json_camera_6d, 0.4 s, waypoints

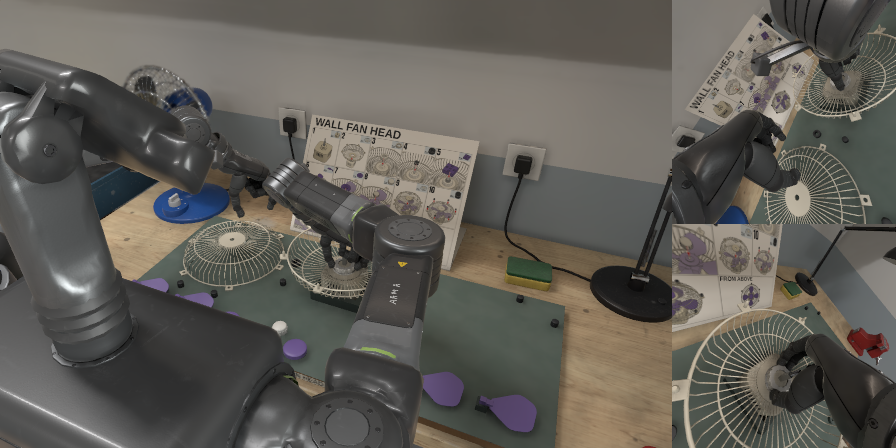R 20 78 1000, 1 83 55, 100 -2 1, 36, tips 15 19 124, 24 70 125, 6 71 126, -10 42 56, -22 42 51. L -172 -35 1038, 1 84 55, -90 25 -37, 32, tips 15 -14 124, 15 -79 125, 6 -43 74, -10 -40 66, -21 -39 59. Base. Camera 714, -1 -83 -55
{"right": {"position": [0.020, 0.078, 1.000], "rotation": [-0.016, -0.554, 0.832, 1.000, -0.018, 0.008], "gripper": 0.036, "thumb": [0.015, 0.019, 0.124], "index": [0.024, 0.070, 0.125], "middle": [0.006, 0.071, 0.126], "ring": [-0.010, 0.042, 0.056], "little": [-0.022, 0.042, 0.051]}, "left": {"position": [-0.172, -0.035, 1.038], "rotation": [0.441, 0.490, -0.752, -0.897, 0.248, -0.365], "gripper": 0.032, "thumb": [0.015, -0.014, 0.124], "index": [0.015, -0.079, 0.125], "middle": [0.006, -0.043, 0.074], "ring": [-0.010, -0.040, 0.066], "little": [-0.021, -0.039, 0.059]}, "base": [0.000, 0.000, 0.000]}

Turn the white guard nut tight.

{"right": {"position": [0.019, 0.077, 1.000], "rotation": [-0.584, -0.446, 0.678, 0.811, -0.331, 0.482], "gripper": 0.042, "thumb": [0.016, 0.015, 0.124], "index": [0.024, 0.075, 0.126], "middle": [0.006, 0.074, 0.126], "ring": [-0.011, 0.042, 0.056], "little": [-0.021, 0.041, 0.051]}, "left": {"position": [-0.171, -0.035, 1.036], "rotation": [0.441, 0.491, -0.751, -0.897, 0.248, -0.365], "gripper": 0.032, "thumb": [0.015, -0.014, 0.124], "index": [0.015, -0.078, 0.126], "middle": [0.006, -0.043, 0.074], "ring": [-0.010, -0.040, 0.066], "little": [-0.021, -0.039, 0.060]}, "base": [0.000, 0.000, 0.000]}
